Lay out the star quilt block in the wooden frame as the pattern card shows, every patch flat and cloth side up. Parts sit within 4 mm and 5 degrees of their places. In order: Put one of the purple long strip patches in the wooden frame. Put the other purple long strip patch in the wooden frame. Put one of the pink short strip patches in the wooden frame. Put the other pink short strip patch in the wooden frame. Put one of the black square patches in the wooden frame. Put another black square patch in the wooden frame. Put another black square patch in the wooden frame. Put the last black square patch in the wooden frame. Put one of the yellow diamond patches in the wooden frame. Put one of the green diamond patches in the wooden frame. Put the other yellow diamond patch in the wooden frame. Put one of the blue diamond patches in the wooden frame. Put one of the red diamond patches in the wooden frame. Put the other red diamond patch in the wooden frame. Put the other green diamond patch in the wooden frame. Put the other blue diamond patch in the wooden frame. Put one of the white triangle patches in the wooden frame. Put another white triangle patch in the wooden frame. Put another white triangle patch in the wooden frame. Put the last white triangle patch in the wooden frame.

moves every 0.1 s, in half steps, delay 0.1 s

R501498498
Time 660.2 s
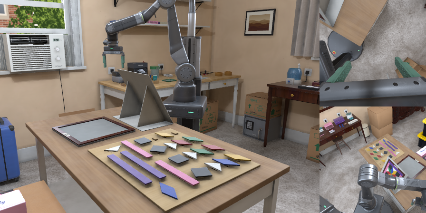C514 R430547678500600500404500527110e512448664

R503494500
R503480500e500482500
R503464500e500464500
R501452498e500456500
R501450498e503458500
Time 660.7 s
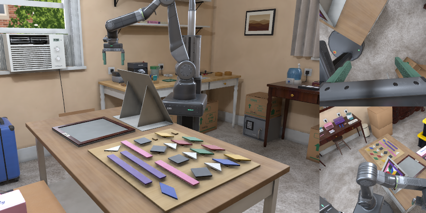C514 R430540678500600500404500527110e513442664

R501452498e502460501
R503462500e497460500
R503478500e493466500
hold
hold
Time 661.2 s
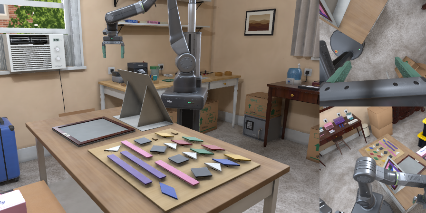C514 R430533678500600500404500527110e512433664

hold
hold
R501498498
B501502498
B503509491
B507518481
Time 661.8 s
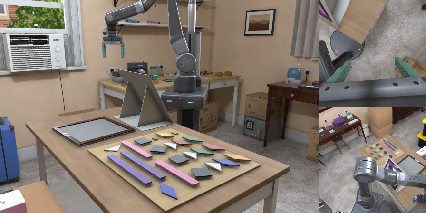C514 R430533678500600500404500527110e513433663

B511528471
B514536462
B517544453
B521550446
B524556441
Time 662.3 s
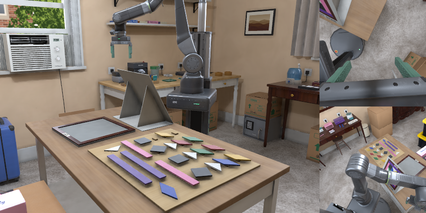C514 R447533682500600500408500540110e529433654

B525559436
B526562433
B527563432
B527563433
B526561435
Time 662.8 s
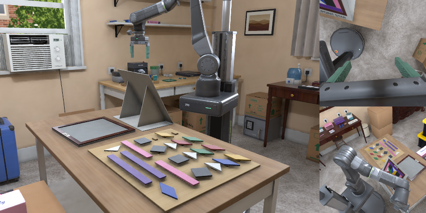C514 R477532682500600500421500561110e550433635

B524557438
B522552443
B520547449
B516540457
B513532466
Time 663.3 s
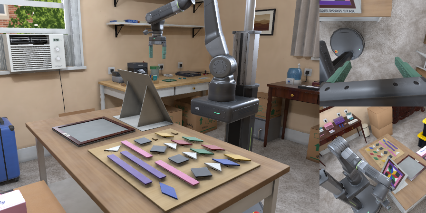C514 R502532676500600500436500577110e563433616

B509523476
B505514485
hold
hold
hold
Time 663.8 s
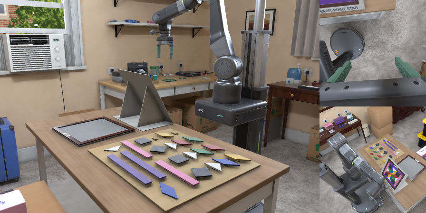C514 R510532673500600500441500581110e565433611

hold
hold
R495486486500506500460
R489474474500514500460
R480466457500522500460
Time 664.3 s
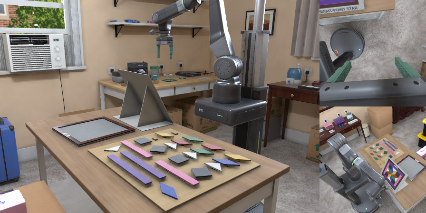C514 R509531672500600500443500582110e566433610

R471464443500528500500
R463470429500532500460
R459478421500534500460
R457486415500536500463
R457492415500536500500
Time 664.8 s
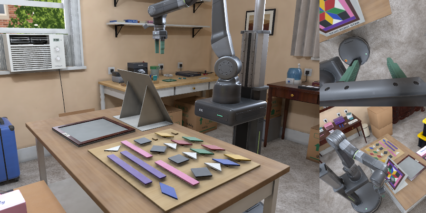C514 R499523654500600501469499595070e569431603

R462496424499532502500
R470498437499526502500
R478500456497520500500
R486500469498512499500
R494498485500506500500
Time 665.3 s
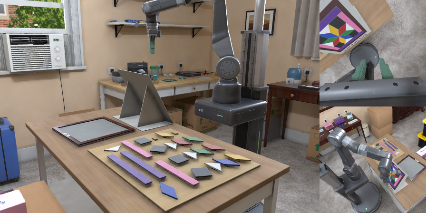C514 R491523638500600500494500600033e568431599

R499498494
hold
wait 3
R504498498
hold
hold
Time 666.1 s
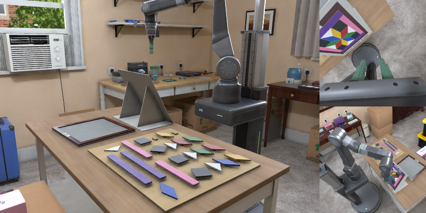C514 R490523637500600500495500600033e568431599

hold
R503500480500502500515
R503500457500504500500
R505498431500506500500
R507498415500508500500
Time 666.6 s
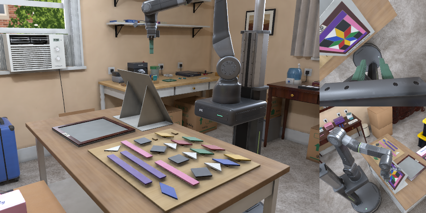C514 R491523629500600500498500600033e571431597

R509502402500510500500
R511504393499510502500
R513506390499510502500
R515508391500512500500
R513512390498512499500
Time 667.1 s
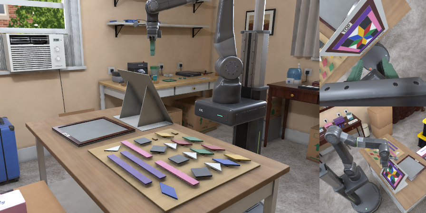C514 R493524601500600501508499600048e578430593

R513514390497510500500
R512516391499510502500
R512520391500512500500
R509524392498512499500
R508526393497510500500
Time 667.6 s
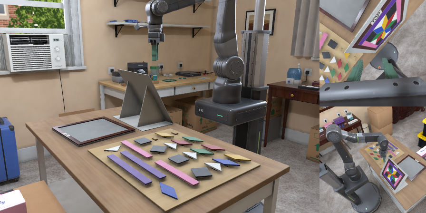C514 R496529571500600501518499598048e577430588

R508528393497510500500
R508530393497510500500
R505532394500512500500
R504534395500512500500
R503538397497510500500
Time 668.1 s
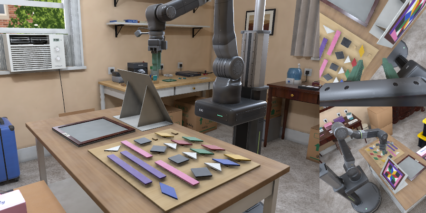C514 R498538543500600501528499596048e569432578

R500538397497510500500
R500540397498512499500
R497544398498512499500
R496546399499510502500
R497546402499510502500
